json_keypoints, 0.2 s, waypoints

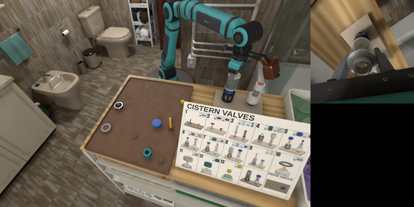R 727 219 169, 0 0 -100, -64 77 0, 56. Base. Camera 1304 -191 737, -67 2 -74, 15 98 -11
{"arm": {"points": [727.0, 218.3, 288.7, 751.0, 189.5, 168.6, 702.6, 247.5, 168.8]}, "base": [0.0, 0.0, 0.000]}

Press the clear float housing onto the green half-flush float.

{"arm": {"points": [726.1, 218.6, 282.3, 746.4, 194.2, 162.3, 705.5, 243.3, 162.4]}, "base": [0.1, 0.1, 0.000]}
